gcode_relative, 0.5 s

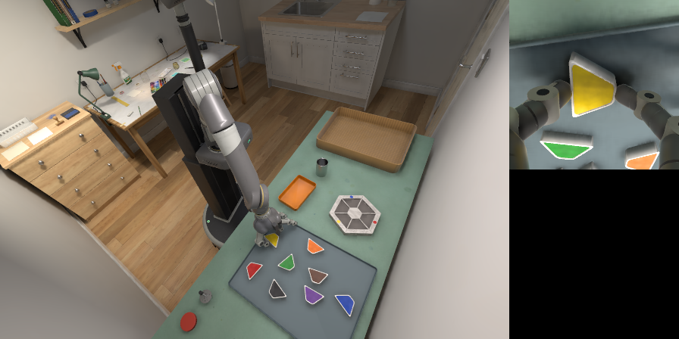R 456 -309 32, 17 -7 -98, 37 93 0, 43, tips 0 -35 175, 30 111 168, 0 31 178, -30 111 168. Base. Camera 693 -658 987, -38 53 -76, 89 42 -15

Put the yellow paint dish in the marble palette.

G91 G1 X28.9 Y22.1 Z51.6 A0.0 B-0.1 C-1.5 S28.0
M100 (index) 0.0 -2.1 1.2
M100 (ring) 0.0 -2.1 1.2
